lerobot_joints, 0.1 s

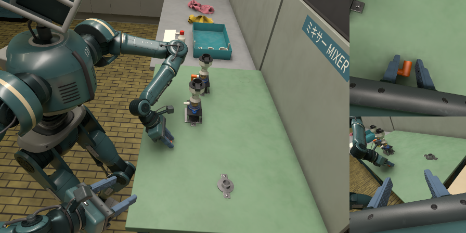R joints 1 73 4 110 -45 59 -63, 426 -266 215, 33 88 -34, 94 -35 -1, 66. L joints 83 28 -111 123 -139 92 123, 415 112 16, 54 19 -82, 34 -94 0, 32. Torso joints 386. Base. Camera 648 -553 775, -24 71 -66, 93 36 5
{"right_j1.pos": 1.4, "right_j2.pos": 73.2, "right_j3.pos": 4.1, "right_j4.pos": 110.5, "right_j5.pos": -45.3, "right_j6.pos": 58.8, "right_j7.pos": -62.8, "right_grip.pos": 60, "left_j1.pos": 82.7, "left_j2.pos": 27.6, "left_j3.pos": -111.1, "left_j4.pos": 122.8, "left_j5.pos": -139.4, "left_j6.pos": 91.8, "left_j7.pos": 122.9, "left_grip.pos": 29, "t1.pos": 386.3, "forward.pos": 0.0, "left.pos": 0.0, "turn_left.pos": 0.0}

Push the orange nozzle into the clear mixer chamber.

{"right_j1.pos": 1.4, "right_j2.pos": 73.3, "right_j3.pos": 4.1, "right_j4.pos": 110.5, "right_j5.pos": -45.3, "right_j6.pos": 58.8, "right_j7.pos": -62.7, "right_grip.pos": 60, "left_j1.pos": 83.0, "left_j2.pos": 27.4, "left_j3.pos": -110.6, "left_j4.pos": 123.5, "left_j5.pos": -138.9, "left_j6.pos": 92.6, "left_j7.pos": 123.1, "left_grip.pos": 0, "t1.pos": 386.2, "forward.pos": 0.2, "left.pos": 0.0, "turn_left.pos": 0.0}
